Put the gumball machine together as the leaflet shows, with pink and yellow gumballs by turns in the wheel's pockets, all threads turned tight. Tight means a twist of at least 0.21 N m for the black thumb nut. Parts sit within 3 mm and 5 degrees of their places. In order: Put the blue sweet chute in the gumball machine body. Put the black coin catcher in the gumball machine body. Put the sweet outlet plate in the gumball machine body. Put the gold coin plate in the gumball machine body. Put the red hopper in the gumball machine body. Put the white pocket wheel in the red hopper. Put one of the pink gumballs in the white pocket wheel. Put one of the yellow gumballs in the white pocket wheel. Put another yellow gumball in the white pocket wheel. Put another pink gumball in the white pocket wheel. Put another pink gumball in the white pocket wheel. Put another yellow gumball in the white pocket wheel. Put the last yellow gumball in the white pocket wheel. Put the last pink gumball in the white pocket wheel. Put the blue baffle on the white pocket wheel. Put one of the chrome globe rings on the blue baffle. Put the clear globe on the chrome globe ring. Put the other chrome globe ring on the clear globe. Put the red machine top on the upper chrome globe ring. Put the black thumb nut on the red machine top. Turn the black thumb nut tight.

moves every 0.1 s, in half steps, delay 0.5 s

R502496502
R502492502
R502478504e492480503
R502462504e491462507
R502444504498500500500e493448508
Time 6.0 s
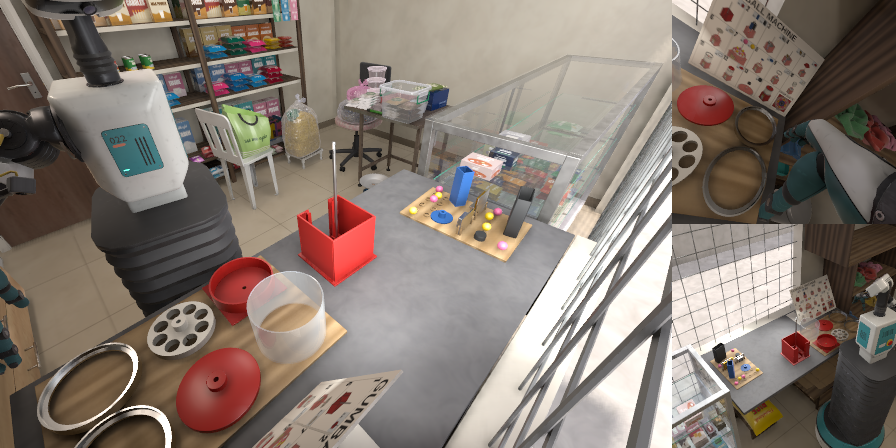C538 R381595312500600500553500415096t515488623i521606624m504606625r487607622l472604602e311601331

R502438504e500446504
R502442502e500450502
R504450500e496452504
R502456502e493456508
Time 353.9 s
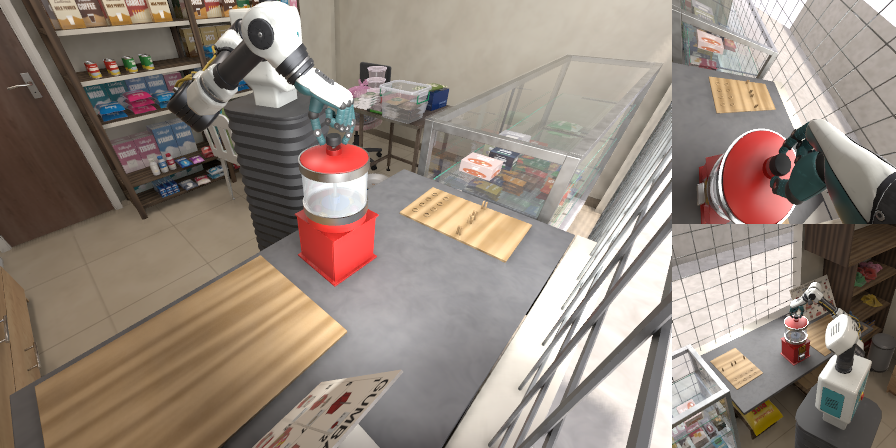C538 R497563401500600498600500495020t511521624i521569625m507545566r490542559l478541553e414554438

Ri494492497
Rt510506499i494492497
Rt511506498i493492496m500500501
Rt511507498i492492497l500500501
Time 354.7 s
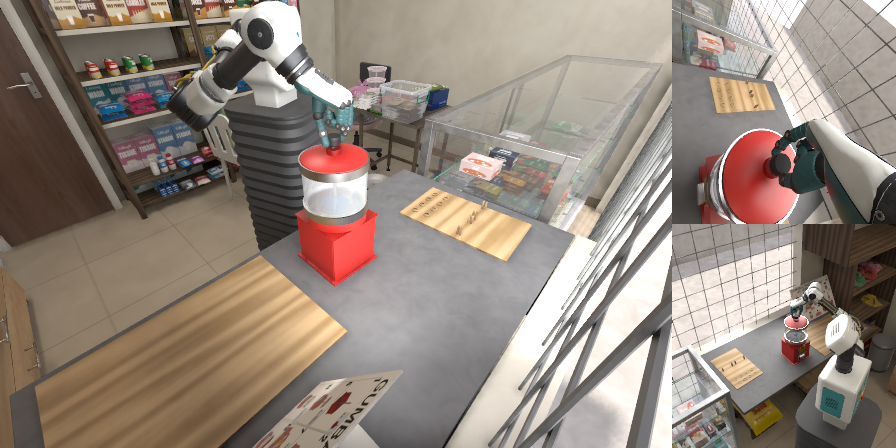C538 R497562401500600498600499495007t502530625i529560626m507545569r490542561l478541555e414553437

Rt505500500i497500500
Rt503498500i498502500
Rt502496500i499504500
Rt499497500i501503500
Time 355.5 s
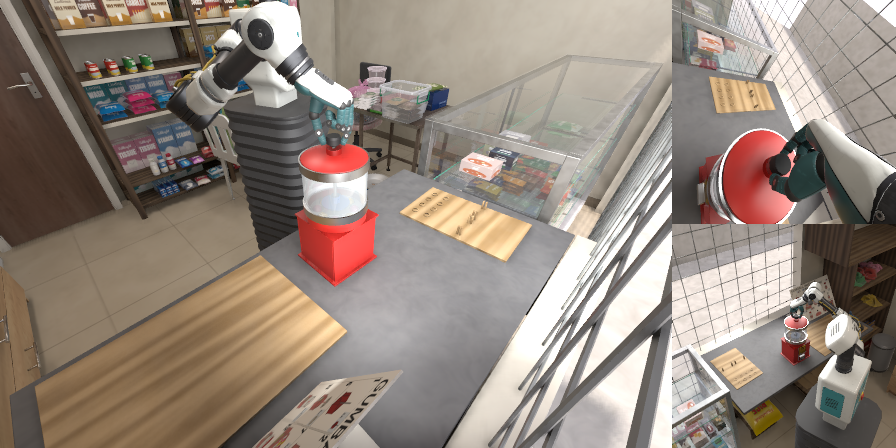C538 R497563401500600498600499495017t516523624i515566626m507545570r490542561l478541556e414553437

Rt498510500i502491499
Rt506511500i495489498
Rt509511499i493488497
Rt510507500i494491498
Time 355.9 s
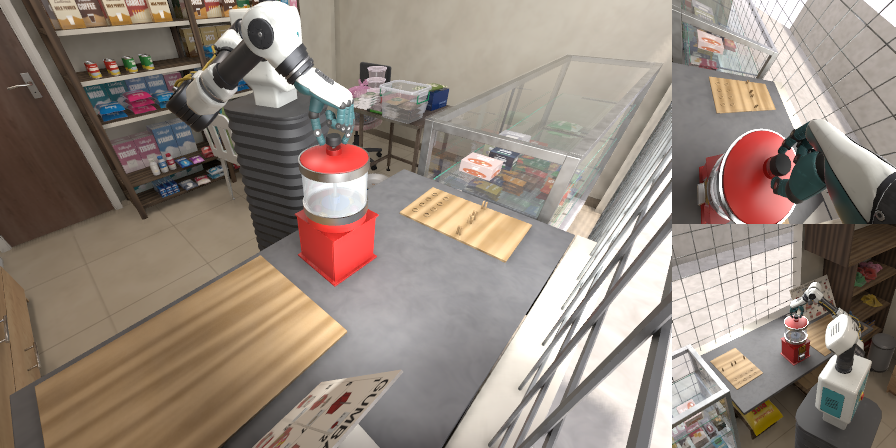C538 R497562401500600498600500495020t509522625i523568626m507545570r490542562l478541556e414553438

Rt510506499i494492497
Rt511506499i493492497
R500498504498500500500t511507498i492492496
Rt513508498i492492496
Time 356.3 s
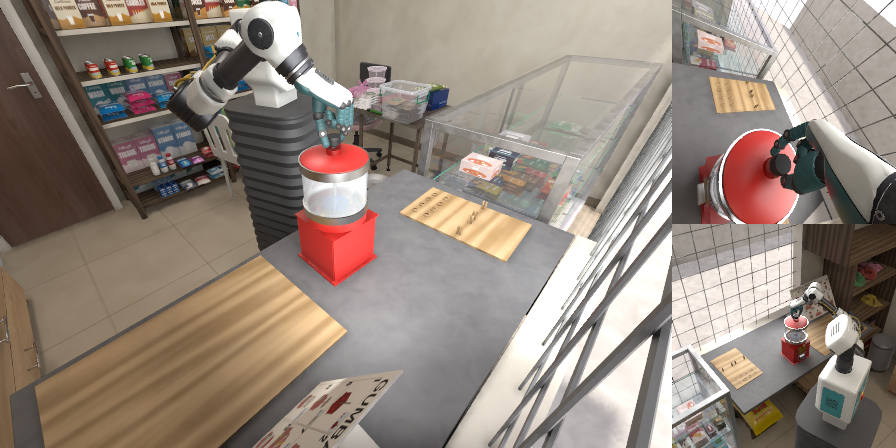C538 R497562401500600498600500495006t499531624i532559625m507545570r490542562l478541556e414553437

R500496502t513509497i492492496
Rt513510497i493490496
Rt512511497i495489497
hold
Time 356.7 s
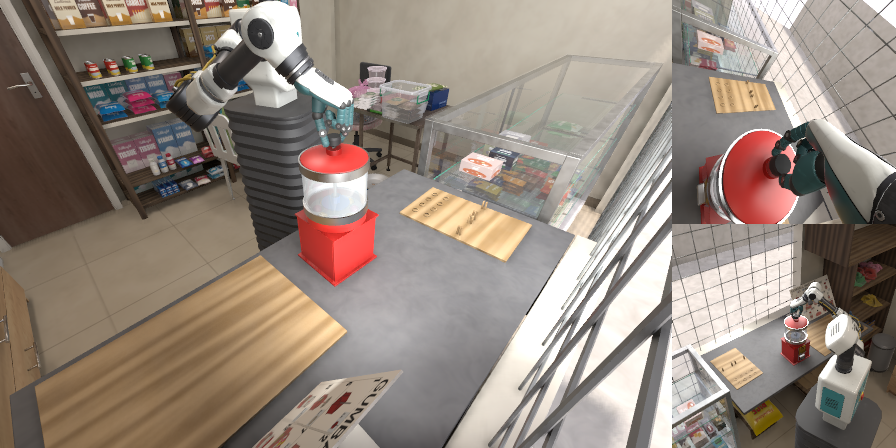C538 R497562401501600498600499495008t502530624i529560626m507545570r490542562l478541556e414553437

Rt504500500i498501500
Rt503497500i499504500
Rt502496500
Rt495498500i504502500
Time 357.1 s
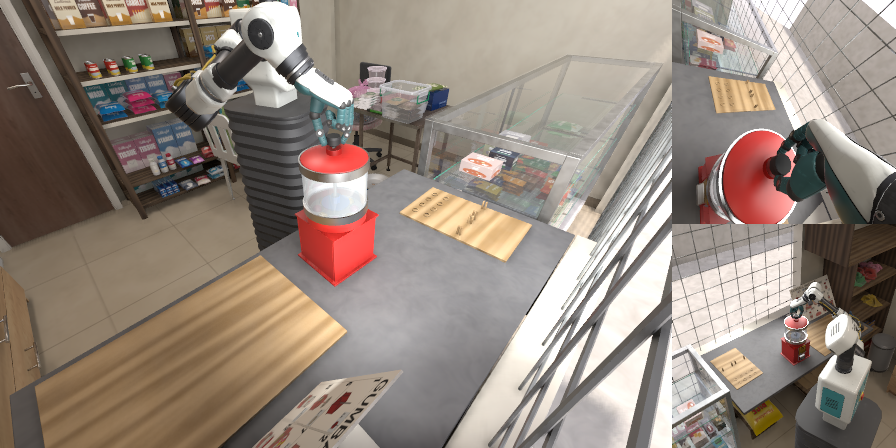C538 R497563401501600497600499495015t511525624i519565626m507545570r490542562l478541556e414553438

Rt487502500i512499500
R500498502t482506500i516494500
Rt485508499i513492499
Rt494509499i505491499
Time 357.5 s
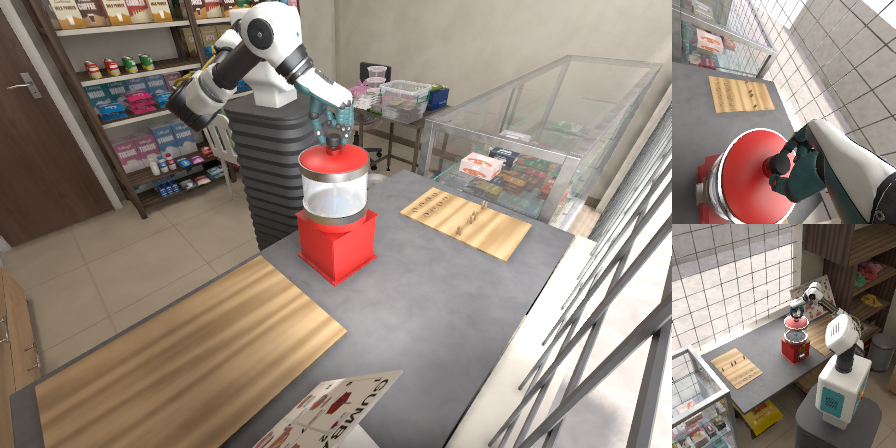C538 R497562401501600497600499495018t516523624i515567626m507545570r490542562l478541556e414553437

Rt503511499i497490498
Rt509512499i493488497
Rt510508500i493490497
Rt511507500i494491497
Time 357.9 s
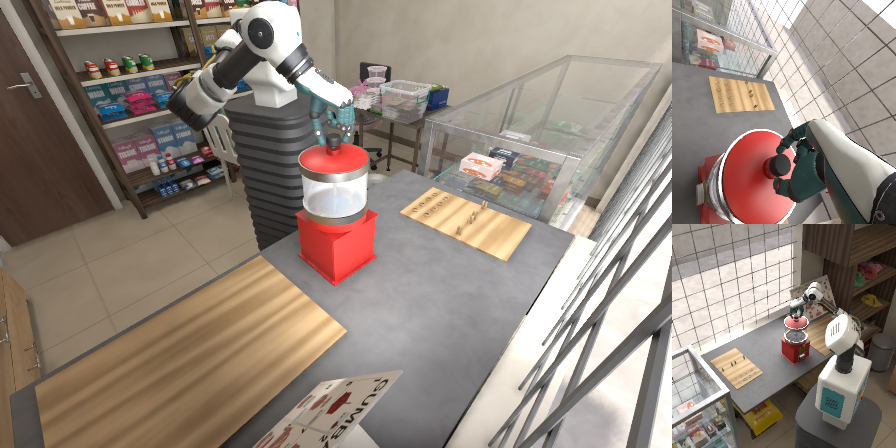C538 R497562401501600497600499495018t505523625i527567626m507545570r490542562l478541556e414553438

Ri493491497
Rt512507499i493492497
Rt513507498i492492496
Rt514508497i492491496
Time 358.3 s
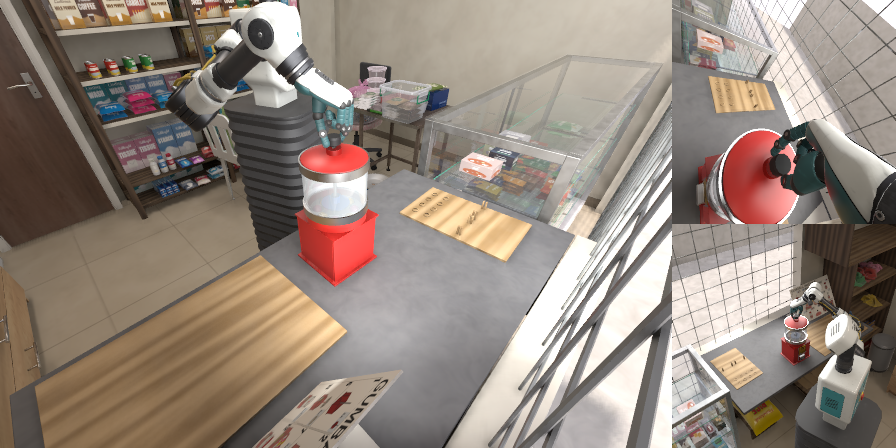C538 R497563401501600497600499495006t499531624i531559625m507545570r490542562l478541556e413553438

Rt514509497i493490496
Rt512511497i494488496
Rt510512497i496488497
Rt505500500i497500500
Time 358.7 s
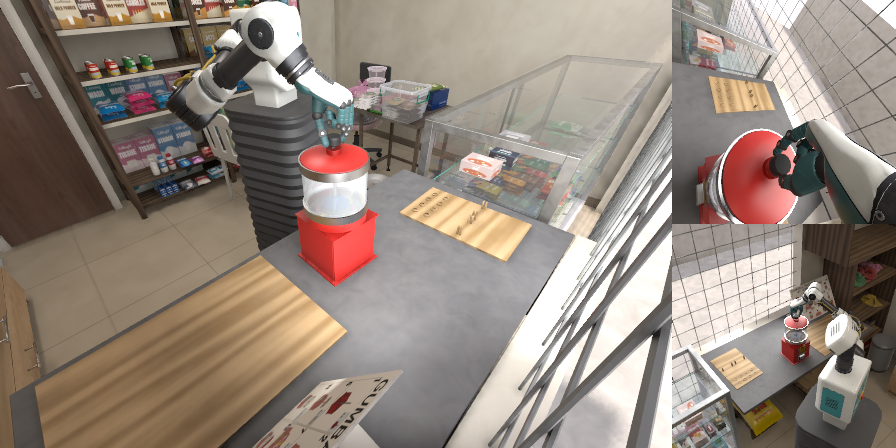C538 R497562401501600497600499495010t503529624i527562626m507545570r490542562l478541556e413553438

Rt503497500i499502500
Rt501496500i499504500
Rt497497500i502502500
Rt490499500i509500500
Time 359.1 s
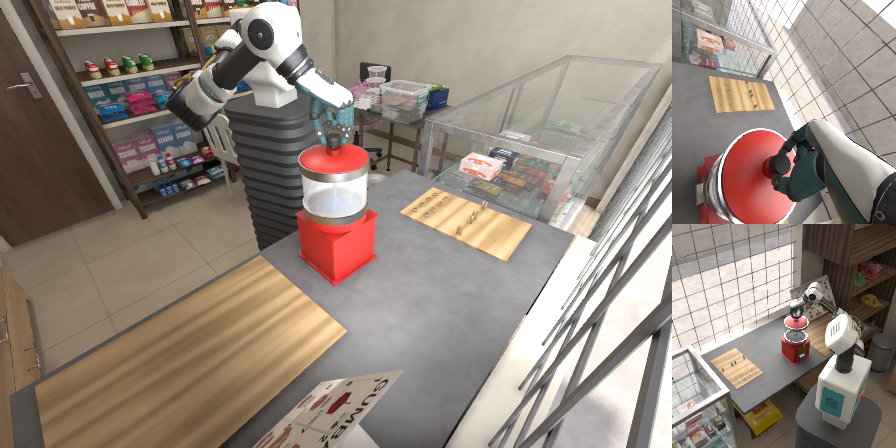C538 R497563400501600497600499495015t514525624i517565626m507545570r490542562l478541556e413553438

Rt484504500i515496500
Rt484508500i516493500
Rt491509499i509492499
Rt500510499i500490498
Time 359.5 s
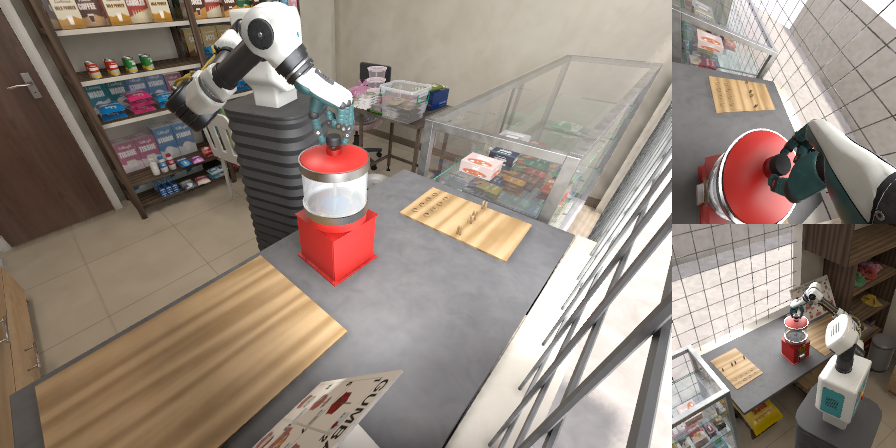C538 R497563401501600497600499495020t517522624i515568626m507545570r490542562l478541556e413553438

Rt507511499i494488497
Rt509511499i493489497
Rt509507500i494492498
Rt510506499i494492497
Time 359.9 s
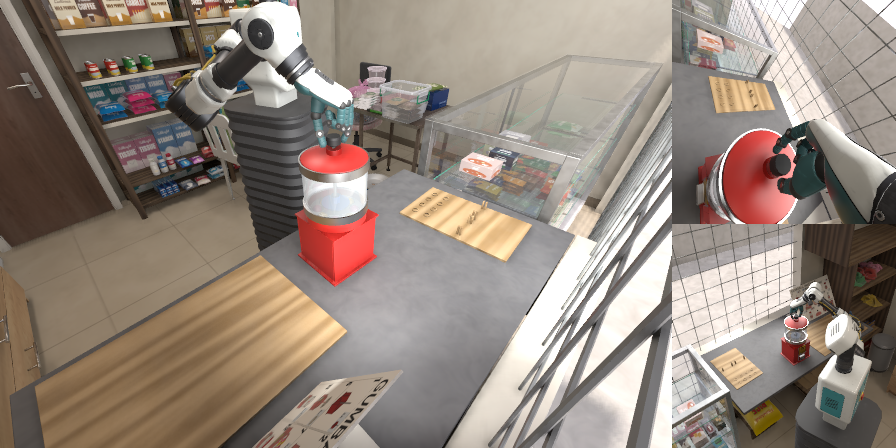C538 R497563401501600497600499495013t500526625i532564626m507545570r490542562l478541556e413553438

Rt511506499i493492497
Rt511507498i492492496
Rt512508498i492492496
Rt512509497i492491496
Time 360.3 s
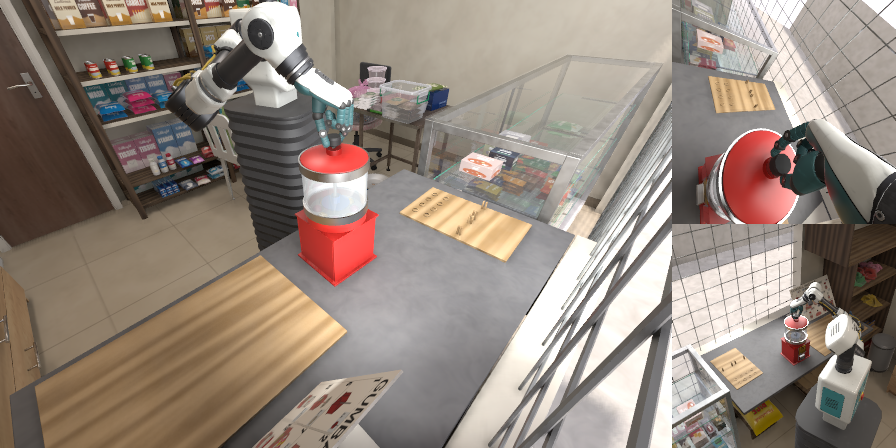C538 R497563401501600497600499495005t501531624i531558625m507545570r490542562l478541556e413553438

Rt511510497i493490497
Rt510511497
Rt508512497i498489497
Rt503498500i498502500
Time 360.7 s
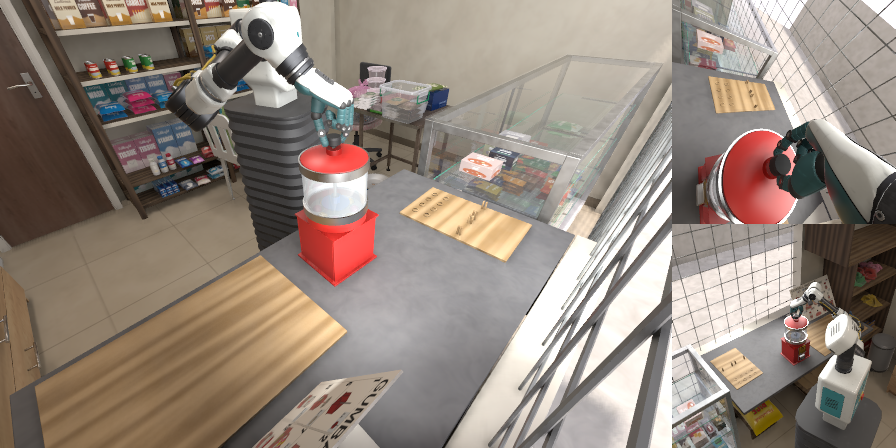C538 R497563401501600497600499495011t506528624i525562626m507545570r490542562l478541556e413553438

Rt502495500i499505500
Rt500496500
Rt493498500i506502500
Rt485502500i513498500
